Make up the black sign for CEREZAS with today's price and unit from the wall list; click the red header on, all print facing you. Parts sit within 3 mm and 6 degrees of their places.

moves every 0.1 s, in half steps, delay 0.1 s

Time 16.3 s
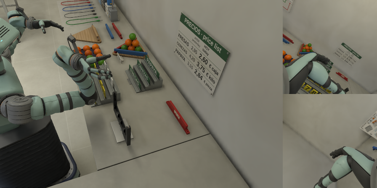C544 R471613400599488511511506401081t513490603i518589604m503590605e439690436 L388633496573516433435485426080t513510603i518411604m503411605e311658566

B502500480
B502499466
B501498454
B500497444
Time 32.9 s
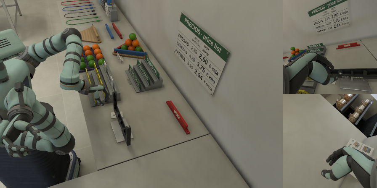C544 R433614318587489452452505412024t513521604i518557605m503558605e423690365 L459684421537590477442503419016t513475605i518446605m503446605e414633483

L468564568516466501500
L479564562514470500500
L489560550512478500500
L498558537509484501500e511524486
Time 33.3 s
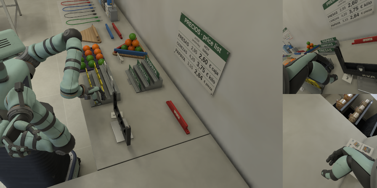C544 R433614318587489452452505412024t513521604i518557605m503558605e423690365 L453698435540591495462512408016t513475605i518446605m503446605e415634483

L508560524
L515562514502496501500
L513550509
L508534505
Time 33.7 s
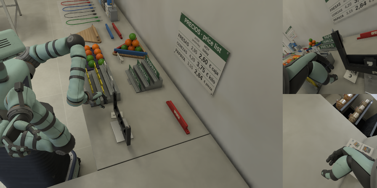C544 R433614318587489452452505412024t513521604i518557605m503558605e423690366 L455712439540592500467515407016t513475605i518446605m503446605e418641481

L502516504
L499502502
hold
hold
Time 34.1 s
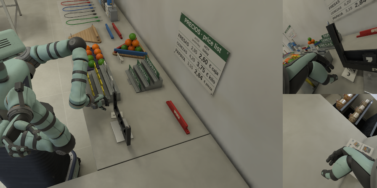C544 R433614318587489452452505412024t513521604i518557605m503558605e423690366 L457715440540592500467515407016t513475605i518446605m503446605e419644481

hold
L508514505
L520530510e505514496
L525534514
L526532515
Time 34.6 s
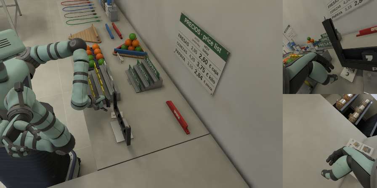C544 R433614318587489452452505412024t513521604i518557605m503558605e423690366 L459719441540592500467515407016t513475605i518446605m503446605e420646480

L525526514
L521518511
L516512508
L510510507
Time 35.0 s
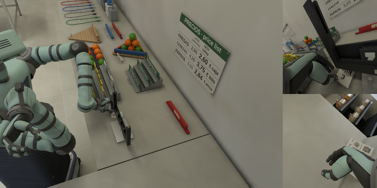C544 R433614318587489452452505412024t513521604i518557605m503558605e423690366 L465725443540592500467515407016t513475605i518446605m503446605e421651481

L504506505
hold
hold
L488504497t498502500
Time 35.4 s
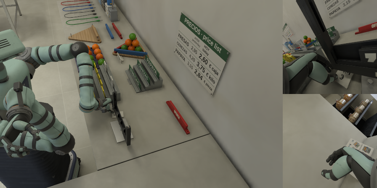C544 R432614318587489452452505412024t513521604i518557605m503558605e423690366 L466726444540592500467514407014t514474604i518446605m503446605e422652481

L472502492
L463500488t496505501
L458498487
L458498485500500500500t495507502
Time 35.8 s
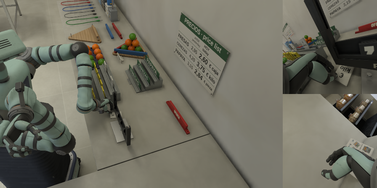C544 R433614318587489452452505412024t513521604i518557605m503558605e423690366 L461727442540592500467514407012t515472603i518446605m503446605e421651479

L459500486
L460500484t495507501
L463500481
L464502479t494508501
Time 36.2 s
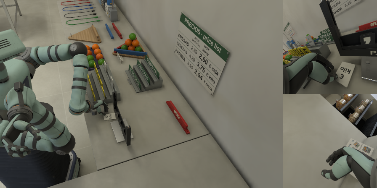C544 R433614318587489452452505412024t513521604i518557605m503558605e423690366 L454726439541591500467514407014t514473604i518446605m503446605e421650477

L463502481
L461502479e499508480
L464502479t495508501e499508480
L467502481t495508501e498510477
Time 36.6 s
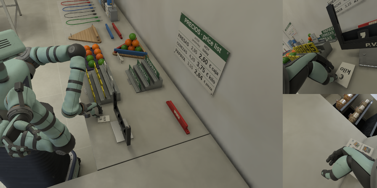C544 R433614318587489452452505412024t513521604i518557605m503558605e423690366 L446726434540591500467514407014t513473604i518446605m503446605e420649472

L471502486t495509501
L482502491
hold
hold
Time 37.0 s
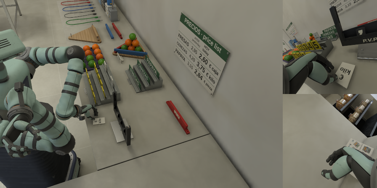C544 R433614318587489452452505412024t513521604i518557605m503558605e423690366 L441726431540591500467514407015t513474604i518446605m503446605e419650468

hold
hold
L498480503t496507501
L498456503
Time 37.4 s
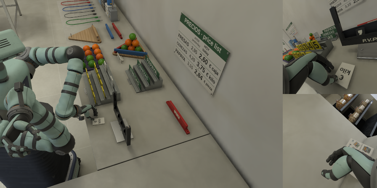C544 R433614318587489452452505412024t513521604i518557605m503558605e423690366 L441726430540592500467514407018t511477605i518446605m503446605e419650468

L496438502t501499500
L497432505498504499500t503494499
L501426517497512498500t504493499
L506422535493520496500
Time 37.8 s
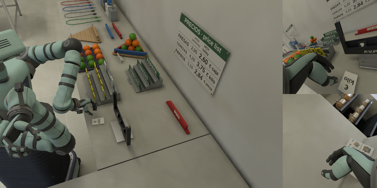C544 R433614317587489452452505412024t513521604i518557605m503558605e423690366 L441711432541591497463513408018t511477605i518446605m503446605e415638474

L510422551491524496500e485456605
L513424565491528496500e477464623
L516428575489528495500
L516432579489528495500
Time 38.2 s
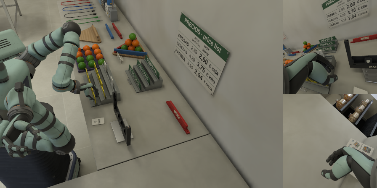C544 R433614318587489452452505412024t513521604i518557605m503558605e423690366 L444694445541589481445507417016t513475604i518446605m503446605e410628500

L516434579491528496500
L517436580491528496500
L518438583489528495500
L520438584489528495500
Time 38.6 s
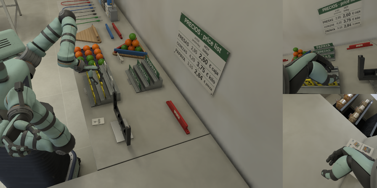C544 R433614318587489452452505412024t513521604i518557605m503558605e423690365 L448680462538586465428503431016t513475604i518446605m503446605e394630531

L520438584489528495500
L520438584489528495500
L518438583489528495500
L518438579489528495500
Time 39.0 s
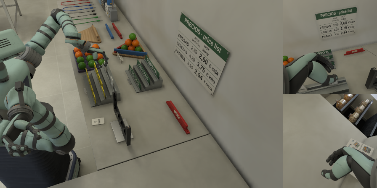C544 R433614318587489452452505412024t513521604i518557605m503558605e423690365 L452669478532582452416501446016t513475604i518446605m503446605e379637546

L517444570491524496500
L513452561493520496500
L510464544495516497500
L506474528497512498500
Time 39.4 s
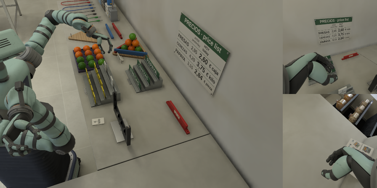C544 R433614318587489452452505412024t513521604i518557605m503558605e423690365 L456658492525577442408500461016t513475604i518446605m503446605e367643554

L501486513
hold
hold
hold
hold
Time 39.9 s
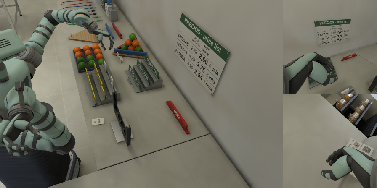C544 R433614318587489452452505412024t513521604i518557605m503558605e423690366 L456656495523577440407500464016t513475604i518446605m503446605e365644554

hold
L499498494
hold
hold
hold
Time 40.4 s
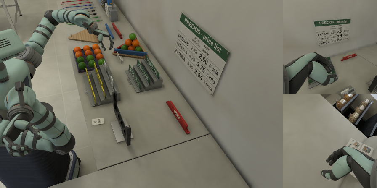C544 R433614318587489452452505412024t513521604i518557605m503558605e423690366 L456656495523577440407500464016t513475604i518446605m503446605e365643554

Rt500499500i500501500 L497496498
Rt500494502i499507502m500494496
Rt500484502i498518502m501484484
Rt500474500i496527499m501479468
Rt501474498i496524497m501484466
Rm500495475
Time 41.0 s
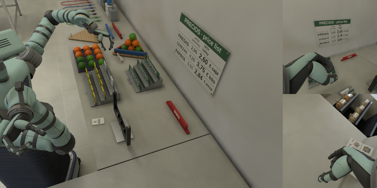C544 R433614318587489452452505412043t512503606i515578607m504539583e423690366 L456656494523577440407500464016t513475604i518446605m503446605e365643554

Rt500491498i498507498m501499489
Rt500496499m501499495
Rm501500496
hold
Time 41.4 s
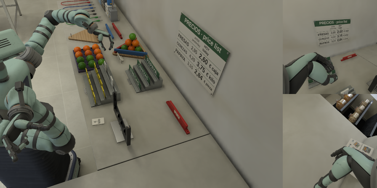C544 R433614318587489452452505412060t513490603i513589604m505536565e423690366 L456656494523577440407500464016t513475604i518446605m503446605e365643554

R491492496496506502500m500501498
R481482493490520508500e498500473
R468470491484536514500e496496450
R452458493476552518500e491492432
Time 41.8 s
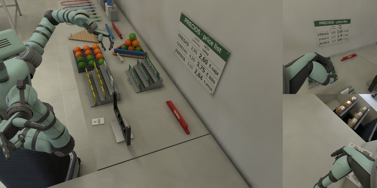C544 R429611317580490440440496420061t513489603i513589604m505537563e423689360 L456656495523577440407500464016t513475604i518446605m503446605e365644554

R440446501469570523500e485488416
R431438518462586526500e476484401
R431436541455600526500e466478390
R438442570450614525500e453472381
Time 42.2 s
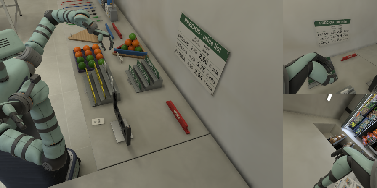C544 R416600319541483410411469465061t513489603i513589604m505537563e420686346 L456656494523577440407500464016t513475604i518446605m503446605e365643554

R457458596445628522500e438464382
R488482614438634515500e423458384
R524516618431638510500e410452392
R560554603426636507500e401448403
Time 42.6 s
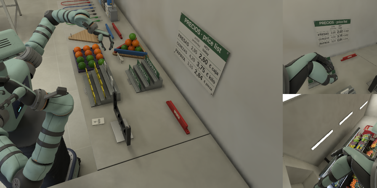C544 R408593346451440437443468575061t513489603i513589604m505537562e403676316 L456656494523577440407500464016t513475604i518446605m503446605e365643554

R588588571421630504500e396446418
R602618526420622503500e396446436
R600630479420608503500e397446453
R584632440422592502500e409450467
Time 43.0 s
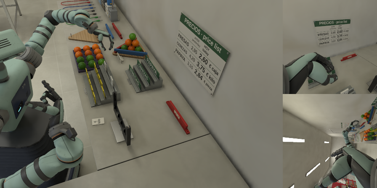C544 R430617356438430536528523593061t513489603i513589604m505537562e380664301 L456656494523577440407500464016t513475604i518446605m503446605e365643554

R561620416430576505500e425456480
R539598411442560505500e438464489
R519572422455544507500
R505542448471526505500
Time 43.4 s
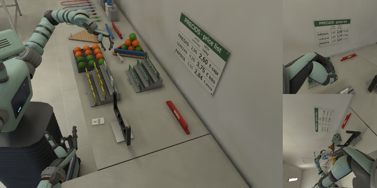C544 R440639341467453582560556557061t513489603i513589604m505537562e367657298 L456656494523577440407500464016t513475604i518446605m503446605e365643554

R501518477486512500500
R498502496496504500500
hold
R498496503 L497498501
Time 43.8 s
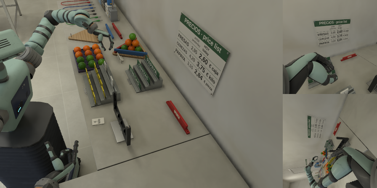C544 R441644336476461589564562545061t513489603i513589604m505537562e362655297 L456656494523577440407500464016t513475604i518446605m503446605e366643554

Rt500501500i500499500
R497502508494500501500t500506501i500494501
R498510522487504501500t500509500i500490498
R499520538479506503500t500512495i500485491
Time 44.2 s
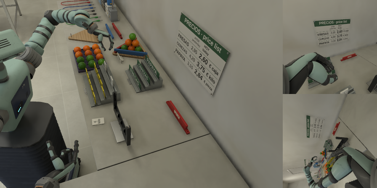C544 R441645338477464591564565542053t513494604i513583605m505537562e362654297 L456656494523577440407500464016t513475604i518446605m503446605e366643554

R500528548470508507500t500513488i500488488
R500532555465510506500t500517495i500490500m500500499
R499534557463512505500t500499499i500501499m499500500
R499534557463510505500t499500496i500500497m499500500
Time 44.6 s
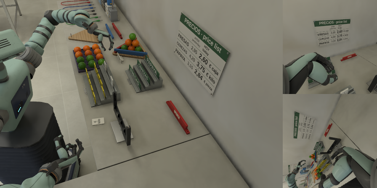C544 R442653348483483597563574523032t513510597i513571598m505537562e360652298 L456656494523577440407500464016t513475604i518446605m503446605e366643554

R502532556463510505500t500506498i501491496m500500499
R502534556464510508500t501523494i502479494m501500497
R500532559464510508500t500499497i500502498m501500500
R500530559463510505500t500503499i500497497m501500500
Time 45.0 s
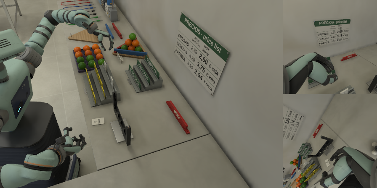C544 R443662361491510599560580498016t513519595i514558594m505537561e361652298 L456656494523577440407500464016t513475604i518446605m503446605e366643554

R501530560463510505500t500488498i499513500m500500502
R503530559465512506500t500493499
R501530560465512506500t500493499
R501530560462510507500e572500525
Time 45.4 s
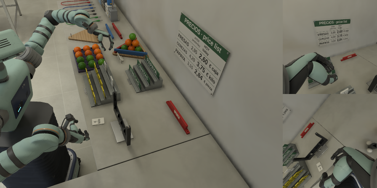C544 R444670374497536593555578471030t513510593i513569593m506537562e369654299 L456656494523577440407500464016t513475604i518446605m503446605e366643554

R503530562462510507500
R502528563463512505500i500501500
R502528563465512503500
R502526563465510506500
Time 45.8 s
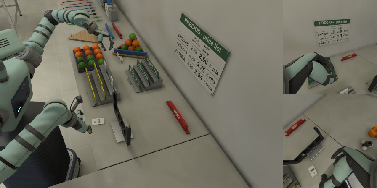C544 R445678387502560580548569446033t513508593i513571593m505537562e386653306 L456656494523577440407500464016t513475604i518446605m503446605e365643554

R503526562465510506500
R504528564463510505500
R502530563463510505500
R502530563465510506500
